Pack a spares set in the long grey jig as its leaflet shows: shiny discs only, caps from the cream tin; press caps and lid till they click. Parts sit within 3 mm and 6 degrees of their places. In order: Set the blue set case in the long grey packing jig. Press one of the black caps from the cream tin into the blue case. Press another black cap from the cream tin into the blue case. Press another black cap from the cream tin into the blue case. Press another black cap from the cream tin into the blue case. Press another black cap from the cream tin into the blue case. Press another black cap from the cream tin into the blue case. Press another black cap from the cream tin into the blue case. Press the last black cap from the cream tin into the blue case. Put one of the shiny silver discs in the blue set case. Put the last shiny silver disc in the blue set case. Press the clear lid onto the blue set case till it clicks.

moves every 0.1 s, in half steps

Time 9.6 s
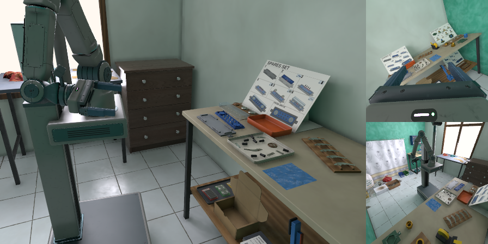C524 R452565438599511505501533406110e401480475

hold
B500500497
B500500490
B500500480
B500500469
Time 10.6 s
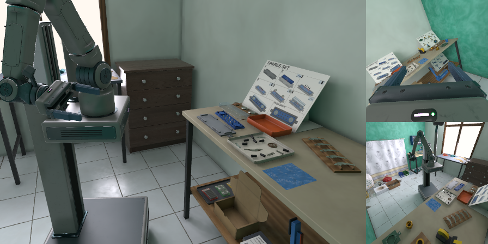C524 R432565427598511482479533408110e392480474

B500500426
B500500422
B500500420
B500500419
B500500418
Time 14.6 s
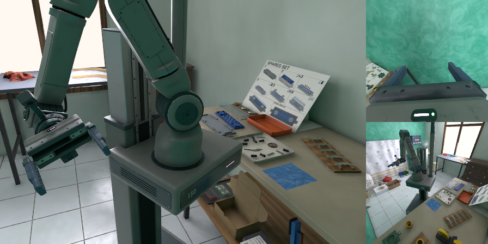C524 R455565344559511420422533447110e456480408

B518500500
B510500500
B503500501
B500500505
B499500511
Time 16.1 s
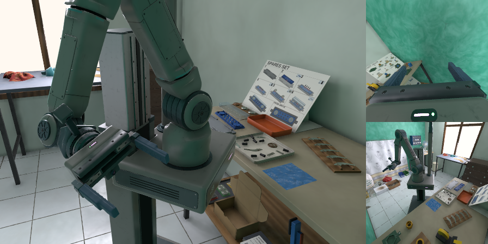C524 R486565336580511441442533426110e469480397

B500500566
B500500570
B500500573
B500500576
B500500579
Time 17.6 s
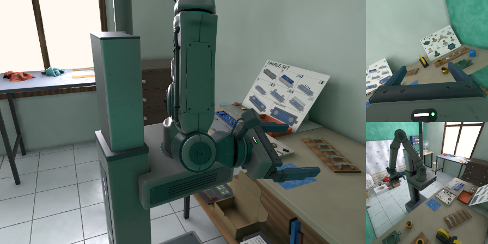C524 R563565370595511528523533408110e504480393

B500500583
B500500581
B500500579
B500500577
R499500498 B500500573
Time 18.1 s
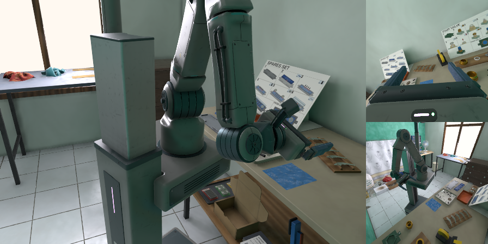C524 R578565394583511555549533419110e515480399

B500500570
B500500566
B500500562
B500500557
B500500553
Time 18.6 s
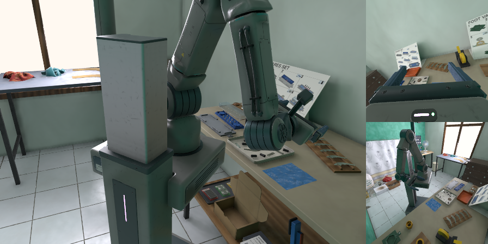C524 R584565416568511572566533433110e522480406

B500500548
B500500543
B500500538
B500500533
B500500527
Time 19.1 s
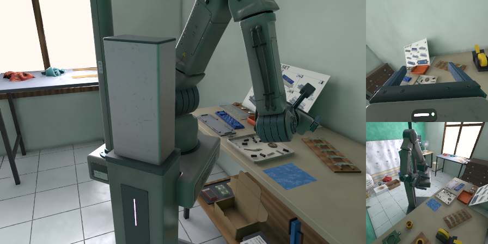C524 R585565430557511582576533443110e525480411

B500500522
R499500498 B500500516
B500500510
B500500504
hold
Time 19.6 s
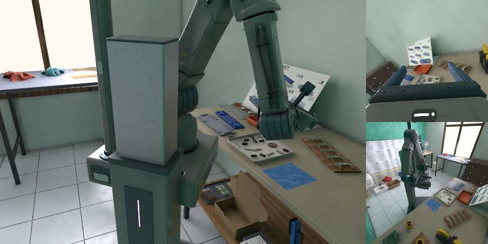C524 R585565434553511584578533447110e527480413

hold
R496500525494494502496
R492500551489486504487
R488498582482478504500
R484500601476472504491
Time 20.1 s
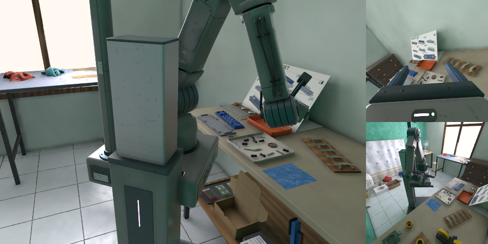C524 R584565444545518588582531452097e525477419

R482500614472470505500
R480500619472468503492
R480502619471468502500
R482506618471470502493
R481512617471470502500
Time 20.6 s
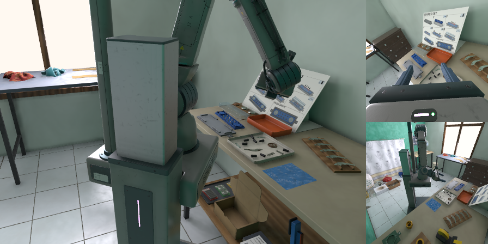C524 R579566479515546588594522472073e516472437

R481520617470470500495
R482528614472472497500
R482536612473472497497
R483544610473474495500
R484550607473476495500e548512517
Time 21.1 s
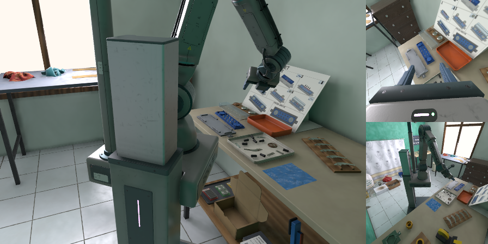C524 R574576510495567574599514493065e518472446

R483554605475476494500
R486560600477478493500
R485566598478478493500
R485568596478478491500
R486572594478480491500
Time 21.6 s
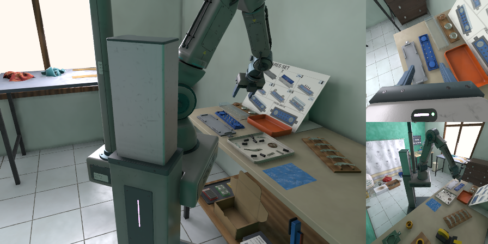C524 R569593537486582555599508512065e536479457

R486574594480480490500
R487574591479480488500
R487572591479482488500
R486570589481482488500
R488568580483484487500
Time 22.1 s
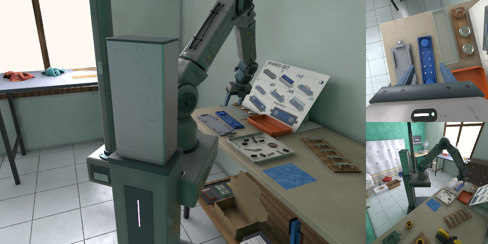C524 R566612562487592536596502530065e543492486

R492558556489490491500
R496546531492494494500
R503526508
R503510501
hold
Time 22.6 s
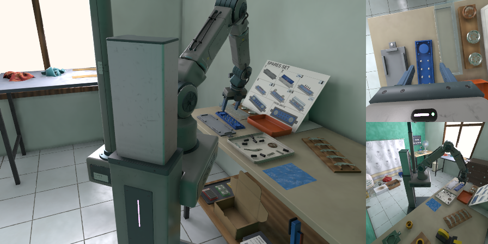C524 R565620568489594531594500533065e541500499

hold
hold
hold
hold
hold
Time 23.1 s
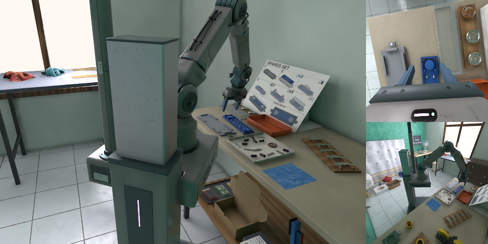C524 R565620568489594531594500533065e542500498

R504498486
R509494470
R513492459500502500500
R515492457
R513494459500502500500
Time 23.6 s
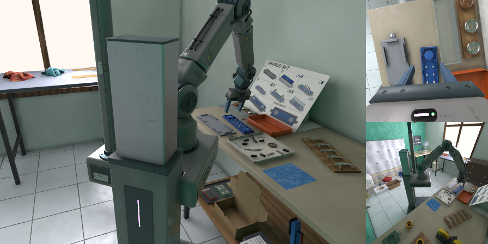C524 R568619559489594531595500532065e543497493

R513494464
R508498480
R502500495
hold
hold
hold
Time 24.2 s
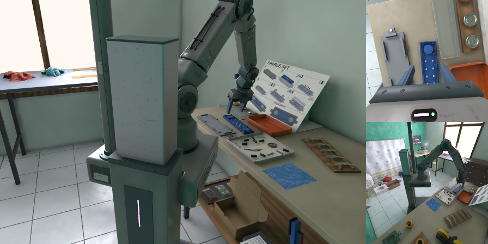C524 R569618555490594531595500532065e544495490

R507512489500502500496
R514526478500502500494
R517534475
R514536478
R508534487500502500500
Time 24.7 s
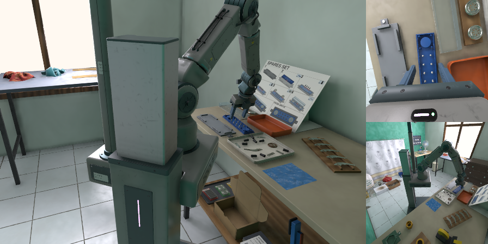C524 R572624551490594531595500531059e549499489

R502532495
R500530500
R498528501
R500516500
R499510498500500500460
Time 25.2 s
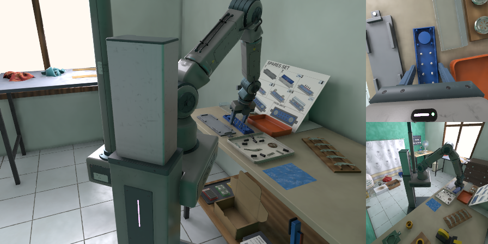C524 R572631550491594532595499530059e553503490

R499508498499500503460
R499510498499500503460
R499510498498500501490
R499506498498500501490
R499488498499500503490
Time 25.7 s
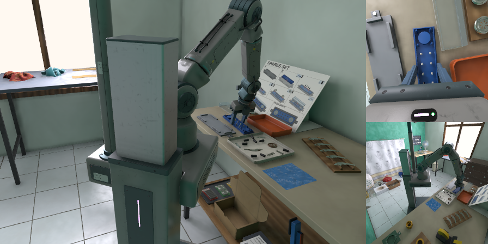C524 R573631550491594532595499530051e552502490

R498468501501498502500e487480487
R491448511500496500500e475470488
R481446519500494500500
R468462535500490500500
R462484543500486500500
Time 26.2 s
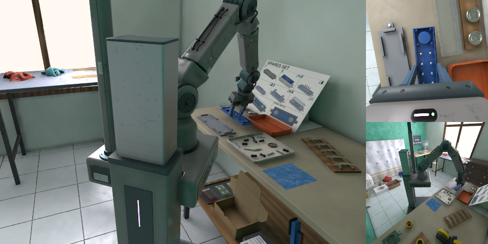C524 R569620554488594531594500535051e546497489

R467506539500488500500
R478518527500492500500
R489514512
R497504503500498500500
hold
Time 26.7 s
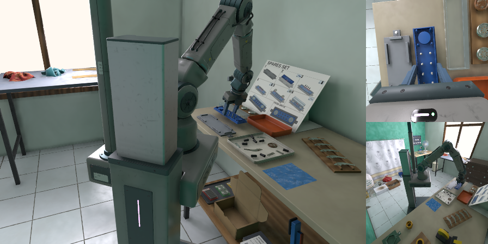C524 R563623560486594530591500541051e545499494

hold
hold
R483500489
R466500476
R454500465502502499500
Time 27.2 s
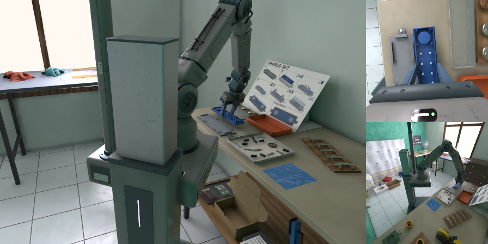C524 R559623557487594530591500541051e544497493

R447500463
R445500462
R447500463501502502500
R457508468
R469516477
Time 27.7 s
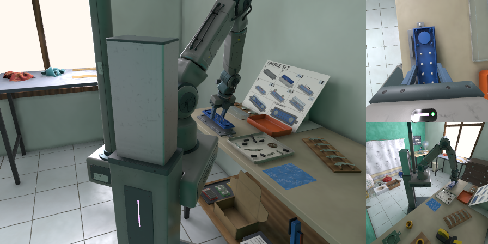C524 R545624548487594532592500539051e542492487

R483520489
R497520497
R502518499
R500516500
hold
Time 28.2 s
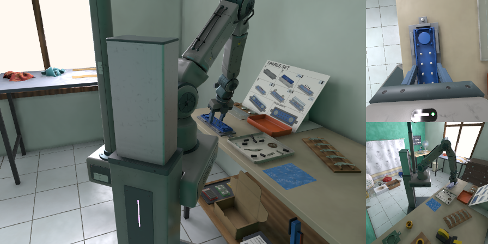C524 R544628547487594532592499539051e545495488

hold
R498506501
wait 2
R499504503
R497502503
R498500505
R498502505
hold
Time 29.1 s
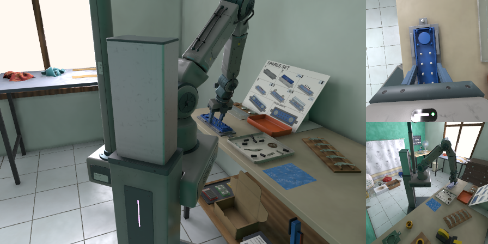C524 R544628548486594532592500539051e545495489

R500504500
R500506500
R500506500
R500504500
hold
hold
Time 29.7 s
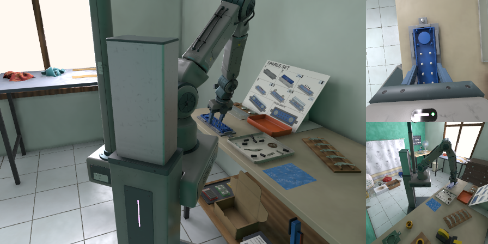C524 R544629548487594532592500539051e546496489

R500504500498500501515
hold
R499502498
hold
R501486497
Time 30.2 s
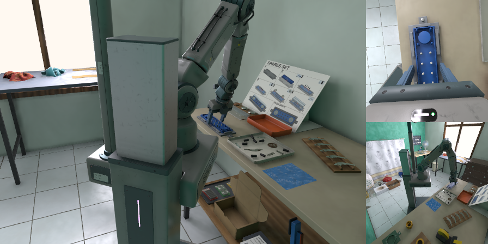C524 R544629547486594531592500539066e545496489

R502464499
R518452483494484496500
R544456455484456491500
R569466432478436484496e476478487
R582476419475426477500e488486485
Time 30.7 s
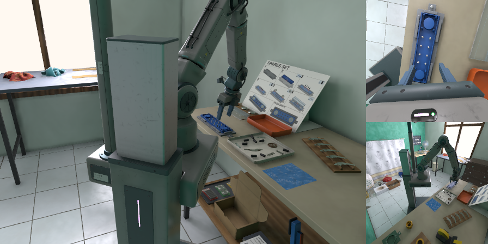C524 R555618537487598515573499568062e537489486

R586486413476422472496e492490488
R588494412479420469500
R588502412484420467496
R586512411490420465500
R583518416495422466496
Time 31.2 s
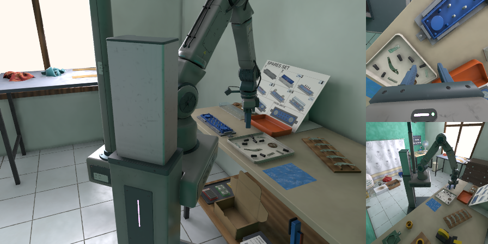C524 R578619513513599500508499600050e536486481

R581520421499426466500
R563522436502440474496
R537530460500462483500
R517528481501482491496
R505514496
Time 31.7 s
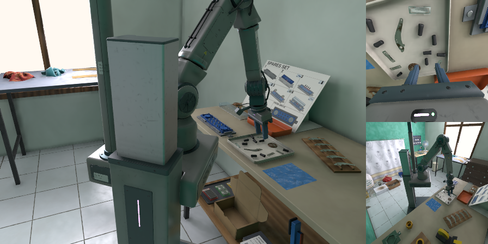C524 R590625502528596509469500595042e541488481

R501502497499500498496
R500500500500500500500
R500502500500500500496
R501500497
R500500500500500500496
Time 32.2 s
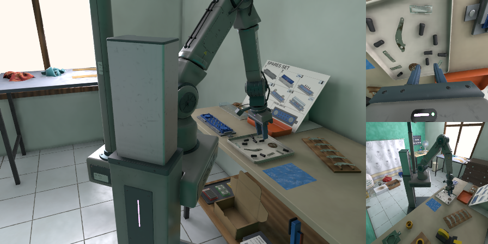C524 R590625501528596509470500595030e541489482

hold
R500500500500500500496
hold
R500500500500500500496
hold
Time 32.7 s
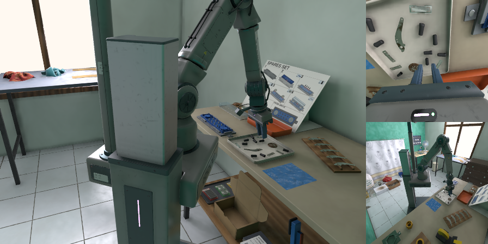C524 R590625501528596509470500595022e541489481

R497504499500500500496
R494516500500502500500
R493526498500504500500
R496528499
R497522499
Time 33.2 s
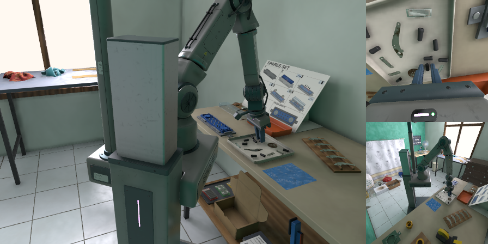C524 R589630501528596508471500596018e541492486

R500510500
R500502500500500500496
R500500500
R500500500500500500496
hold
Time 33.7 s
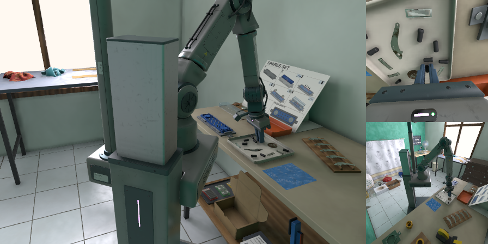C524 R589631501528596508471500596010e542493488

R500500500500500500497
hold
hold
hold
R499492503500498500497
R498470505498496501500
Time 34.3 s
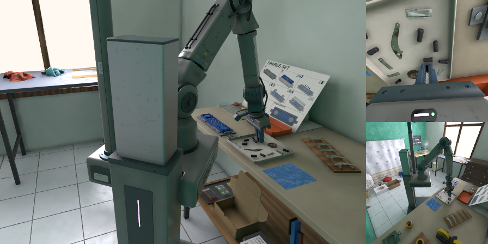C524 R589631502528596509471500596006e542492487

R485456518494484502500
R459458548487458505500
R439466574479436505506
R432470585475426507500
R433474582473422507500e506498492
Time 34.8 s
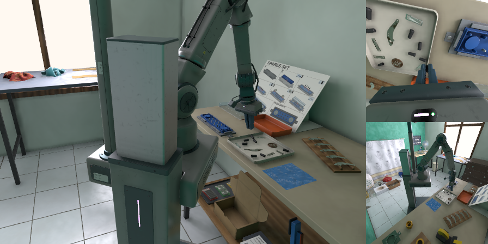C524 R577620516521598505433511574006e536486481

R445480572472422510500
R451486561468422511500
R457492553466424512500
R461494547463426509500
R466498542461426503500
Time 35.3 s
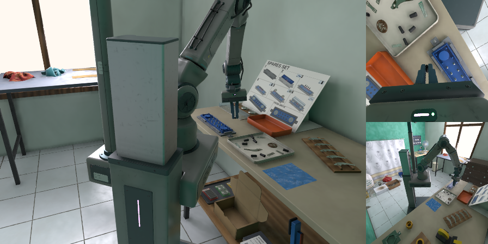C524 R564617532515598486401516506006e541491486

R467500539460426499500
R469500538459426493500
R472500535459426487500
R473502533461426480500e465530563
R474502530464426474500
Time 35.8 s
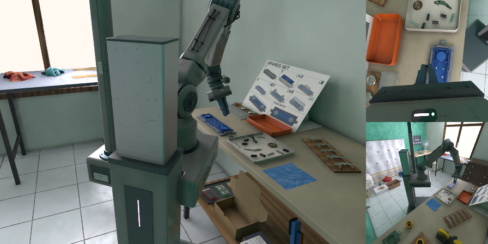C524 R556617542540586468424512436006e535500503

R476502529467426471500
R474502530471426466500
R474502530478426461500
R476502529484424459500e436518541
R478502529489424457500e444522539
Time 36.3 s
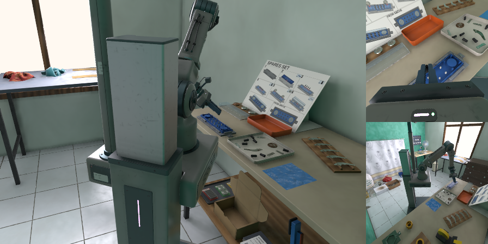C524 R549617550580559493487505401006e519505516

R478504529496424457500e446530540
R478506529502426457500e450542540
R479512524507436464500e461552541
R486524515505460479500e479552537
R494526506503482490500
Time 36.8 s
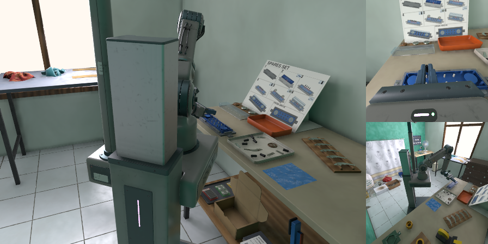C524 R544620557585530543545500411006e508516527

R499516503
R500506500
hold
hold
hold
R500502500
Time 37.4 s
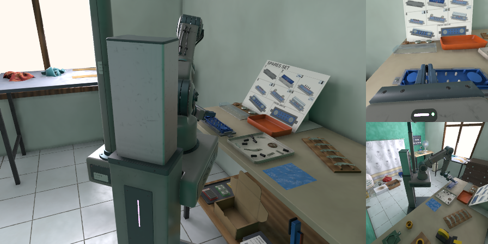C524 R544622557584528545547500412006e507519528

R501506502
R501514502
R500518500
R500520500
R500522500
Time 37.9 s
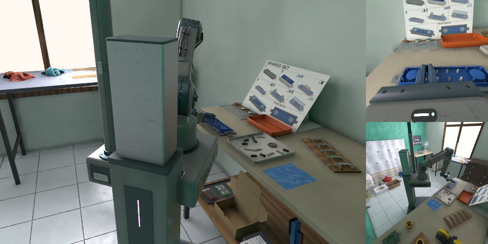C524 R543626557585527546547500412007e507522530

R502524499
R502522499499500503506
hold
R502522499496500506506
R502518499496500506506
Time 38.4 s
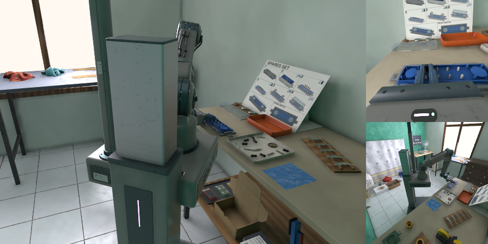C524 R543627557585526546547501412009e507525532

hold
hold
hold
R502506499
R502502499497500503510
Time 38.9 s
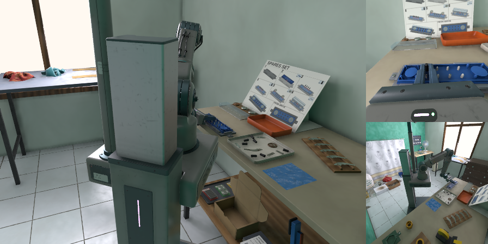C524 R544628558585527545547500412017e507525532

R502502499499500503504
hold
R501502502
R500500500
R500490500
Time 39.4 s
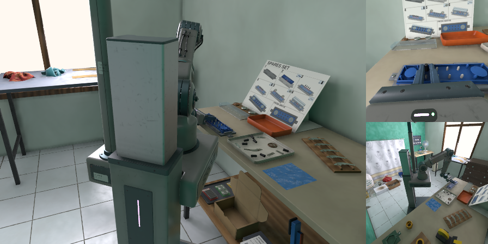C524 R544628557585528545547500412013e507524531

R500478500
R500468500
R501464497498502501500
R504470488496516506500
R510478475496536512500e515464476
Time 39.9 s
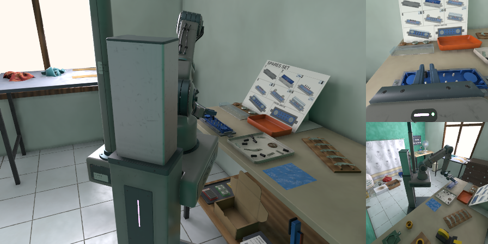C524 R544620556587532538540500408013e507516527

R519488462494560519500e529468475
R525494449495580527500e540474474
R525496443500588532500e550478472
R525496443504588530503e560484471
R525496443509588531500e567488468
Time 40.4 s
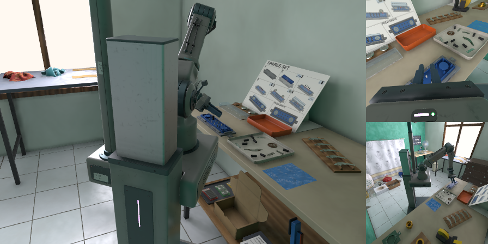C524 R551618542579554473467501406016e518509520

R525496443512588530500e572488464
R527494442517588526500e574488457
R527496442520590523500
R527498442524590519500
R527498442526588514500
